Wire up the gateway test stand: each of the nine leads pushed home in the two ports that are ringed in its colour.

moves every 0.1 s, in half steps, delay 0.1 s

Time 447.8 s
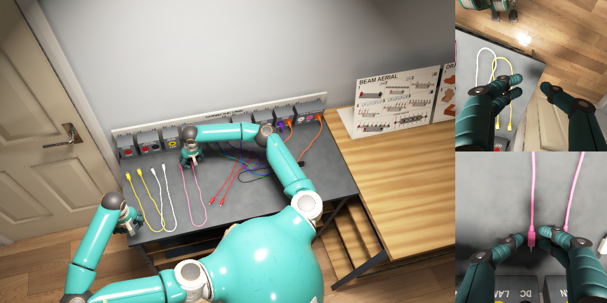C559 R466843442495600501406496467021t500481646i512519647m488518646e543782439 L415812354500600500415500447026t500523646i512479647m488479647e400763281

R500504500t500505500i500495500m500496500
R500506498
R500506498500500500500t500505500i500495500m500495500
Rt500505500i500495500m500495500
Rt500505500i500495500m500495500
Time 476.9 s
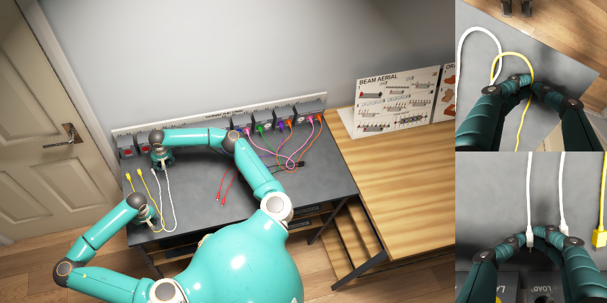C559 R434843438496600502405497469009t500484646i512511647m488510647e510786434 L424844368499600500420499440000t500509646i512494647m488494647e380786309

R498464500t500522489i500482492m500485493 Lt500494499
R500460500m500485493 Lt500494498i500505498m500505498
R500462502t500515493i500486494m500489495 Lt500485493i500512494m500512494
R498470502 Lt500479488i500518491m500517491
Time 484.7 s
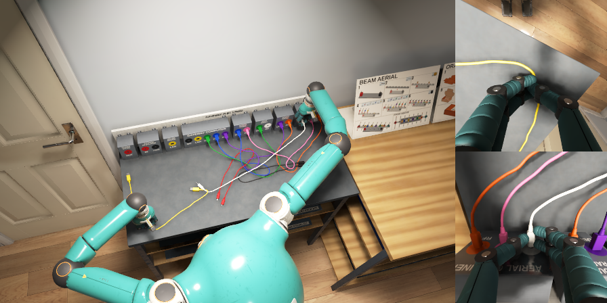C559 R596829493499600505405500470005t500488645i512511647m488510646e605764417 L424844368499600500420500440000t500502645i512500646m488500646e380786309

hold
hold
L500496502t500481489i500515492
L500484502t500489493i500508495m500507495
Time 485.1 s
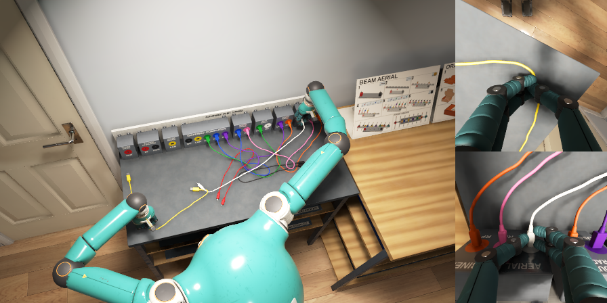C559 R596829494499600506405500470005t500488645i512511647m488510646e604764418 L424844368499600500420499440000t500502645i512500646m488501646e380786309

L500462502500504500500t500507499i500492499m500492499
L501444504500510500500t500518501i500483500m500484500
L509434507500526500500t500519502i500482501m500482501
L522432516500542500500
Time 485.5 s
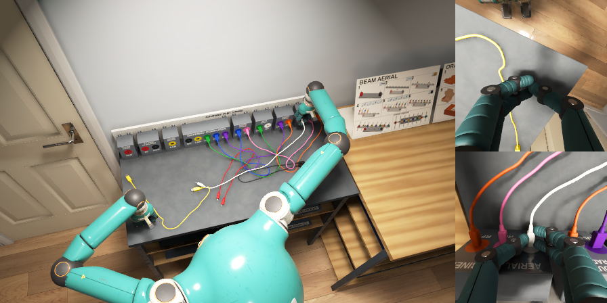C559 R596829494499600506405500470005t500488645i512511647m488510646e604764418 L424835368499600500416500445001t500510644i512491645m488492645e380782309

L540444527498554500500t500506501i500493501
L553462535498560500500e525478561
L561484538500564500500
L565500540500566500500
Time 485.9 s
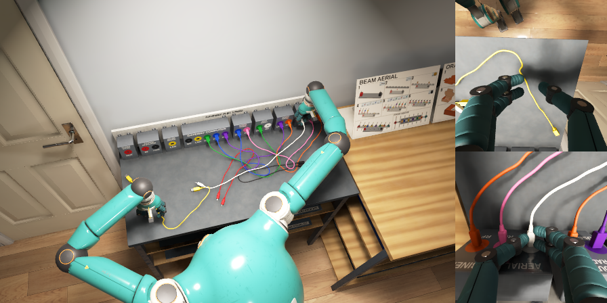C559 R596829494499600506405500470005t500488645i512511647m488510646e604764418 L434824374500600500401500484021t500520645i512481646m488482646e383776318

L565512540498568500500
L565514540500568500500
L565514540500566500500
L565514540500564500500
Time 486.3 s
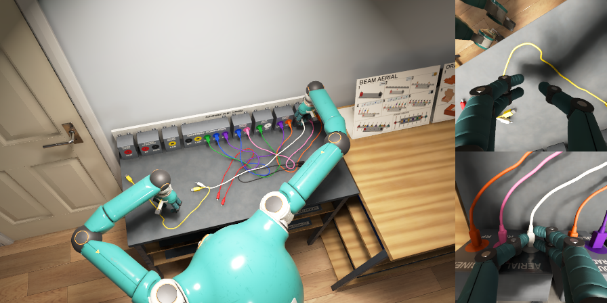C559 R596829494499600506405501470005t500488645i512511647m488510646e604763418 L448826382500600500406500535021t500520645i512481646m488481646e391778333

L565514538500562500500
L563514538500556498500
L555512535500544498500
L544510529500532500500
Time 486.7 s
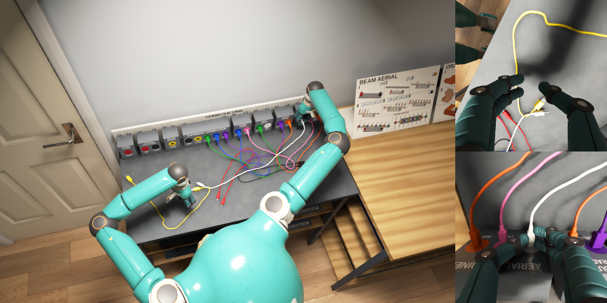C559 R596829494499600506405501470005t500489644i512511647m488510646e604763418 L462828390500600499430501572021t500520645i512481646m488481646e402781346

L531508521500522500500e525496522
L520506513500514500500
L509504507
hold
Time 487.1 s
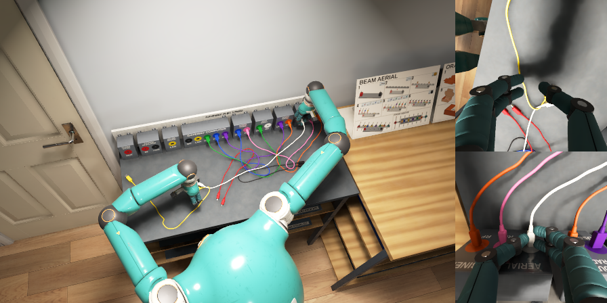C559 R596829494499600506405501470005t500489644i512511647m488510646e604764418 L469830394499600499442500581021t500520645i512481646m488481646e408781352

L499502504
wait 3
L499502504
L499502506
hold
hold
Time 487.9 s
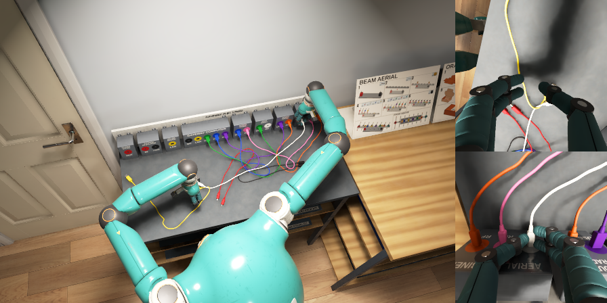C559 R596829494499600506405501470005t500489644i512511647m488510646e604764418 L469830394500600499441500581021t500520645i512481646m488481646e408781352

hold
L500508500t500498500i500501500m500501500
L501514496500498500500t500494498i500505499m500505499
L504524490500496500500t500497499i500502499m500502499
L504532484500492498500t500501500i500500501m500500501
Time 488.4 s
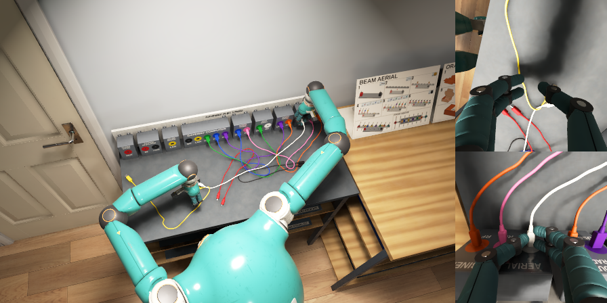C559 R596829494499600506405500470005t500489644i512511647m488510646e604764418 L469831394500600499441500581018t500518645i512482646m488483646e408782352

L505540481500490498500i500498501m500498501
L505544481500490500500t500502501i500499501
L506544485500492500500
L506538489500494500500
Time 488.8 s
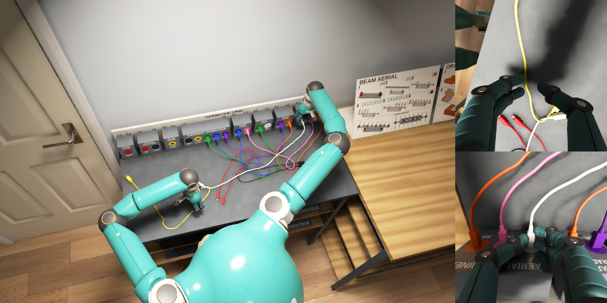C559 R596829494499600506405501470005t500489644i512511647m488510646e604764418 L470839389500600500436500577019t500518645i512483647m488483647e407787351

L503530494
L500520498
L498514502
hold
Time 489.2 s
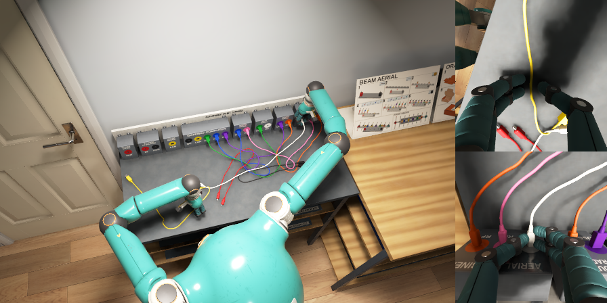C559 R596829494499600506405500470005t500489644i512511647m488510646e604764418 L471844387500600501434499575019t500519645i512483646m488483646e406790350

hold
L501510506t500498500i500501500m500501500
L504506511498498500500t500493498i500505499m500505499
L511500520500494500500t500489496i500508497m500508497
L518496527500490500500t500489496i500509497m500509497
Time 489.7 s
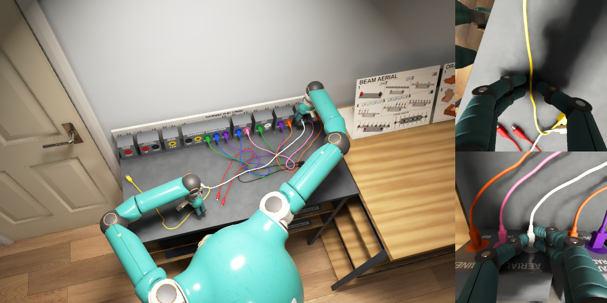C559 R596829494499600506405501470005t500489644i512511647m488510646e604764418 L472845388500600500433500574012t500515644i512486646m488485646e407790351

L523494534500488500500t500504502i500497501m500498501
L524498538498486498500
L525502536498486498500
L521504532500488500500t500503501m500497501
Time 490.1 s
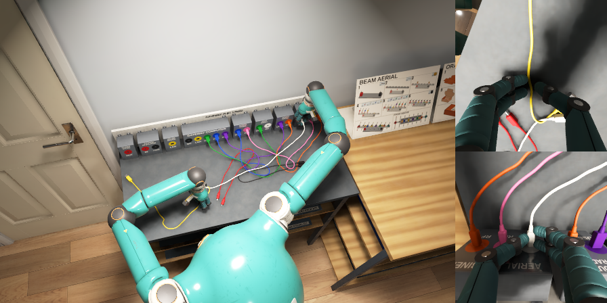C559 R596829494499600506405501470005t500489644i512511647m488510646e604764418 L477844395501600499426501567012t500515645i512486646m488486646e413790355

L515506523i500499501
L508506515500496500500
L503504509
hold
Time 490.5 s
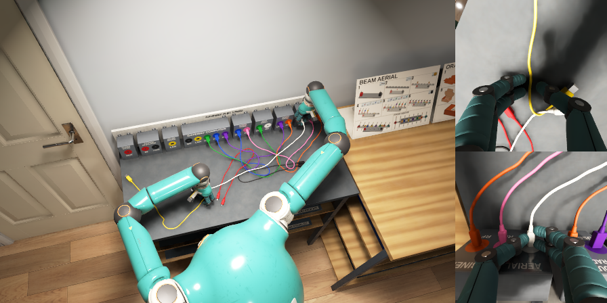C559 R596829494499600506405501470005t500489644i512511647m488510646e604764418 L480844399500600499423500563015t500516645i512484647m488485646e417790358

L499504504
Lt500496500i500505500m500504500
hold
Lt500496500i500505500m500504500
Lt500496500i500505500m500505500
Lt500496500i500505500
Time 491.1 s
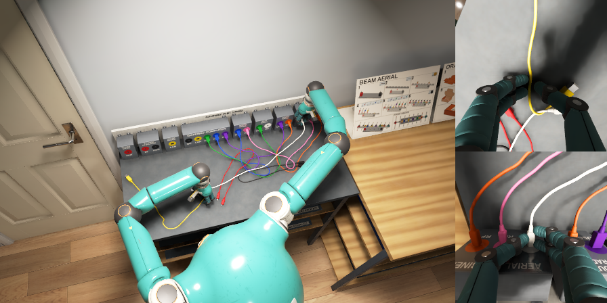C559 R596829494499600506405501470005t500489644i512511647m488510646e604764418 L480844399500600500423500563007t500513645i512488647m488488646e418790358

Lt500496500i500505500m500505500
Lt500496500i500505500m500505500
Lt500495500i500505500m500505500
Li500506500m500506500
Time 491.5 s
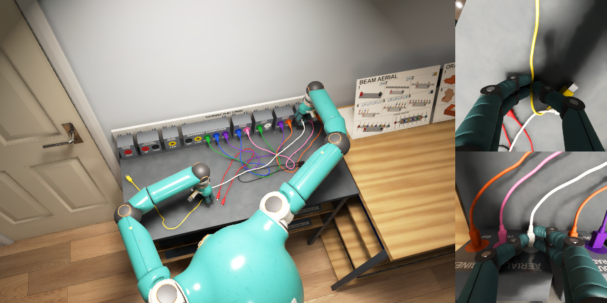C559 R596829494499600506405501470005t500489644i512511647m488510646e604764418 L480844399500600500423500563001t500510646i512493647m488492647e418790358

Li500507499m500507499
Li500504498m500504498
Lt500489495i500508496m500509496
Lt500485493i500512494m500512494
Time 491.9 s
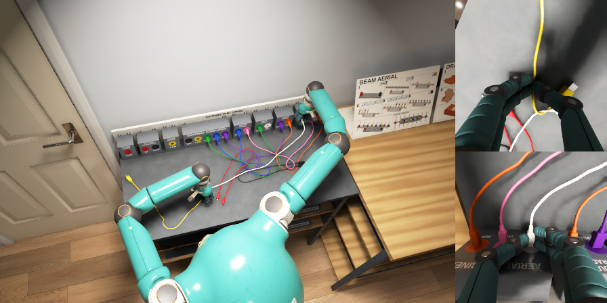C559 R596829494499600506405500470005t500489644i512511647m488510646e604764418 L480844399500600500423500563000t500510647i512495648m488494648e418790358

Lt500483492i500513494m500513494
hold
hold
Lt500485493
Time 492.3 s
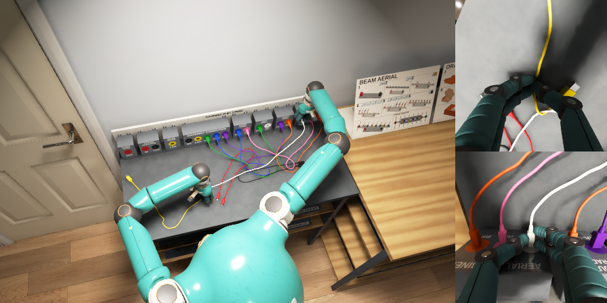C559 R596829494499600506405501470005t500489644i512511647m488510646e604764418 L480844399500600500422500563000t500508646i512496647m488495647e418790358

hold
L496504499
L490500500
L480496499
